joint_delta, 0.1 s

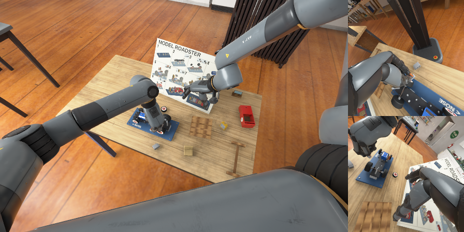R joints 112 57 -148 101 -131 -5 -114, 521 -209 176, -1 -1 -100, 77 64 -1, 96, tips 17 -13 122, 29 106 123, 6 107 125, -18 107 121. L joints 52 27 -66 88 83 -86 -90, 465 8 113, 18 10 -98, 88 42 20, 0, tips 17 -41 123, 24 -55 125, 6 -54 124, -14 -43 56. Torso joints 795. Base. Head -13 58. Camera 118 -15 735, 52 -12 -85, -22 -98 0

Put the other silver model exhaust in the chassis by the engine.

Rt500500500i500500500m500500500r500500500 L521490490468511469401500t504476489i499514494m500512494r500500500 B500500500 E501500
